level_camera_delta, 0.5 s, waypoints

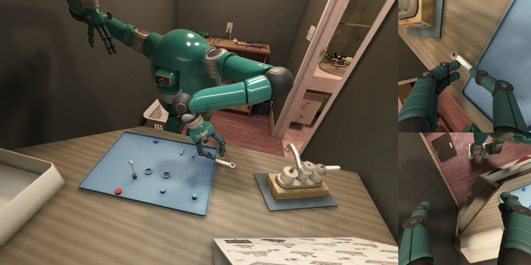R -427 235 870, 1 100 0, 83 -1 -55, 126, tips 0 -75 146, 12 74 147, -12 74 147. L 100 488 481, 57 81 -15, -82 53 -22, 17, tips 0 18 145, 12 -16 147, -12 -16 147. Base. Camera 545, 4 63 78, 100 -7 0

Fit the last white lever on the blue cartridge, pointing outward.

R500500500 L515506495460445505501t500500500i500500500m500500500
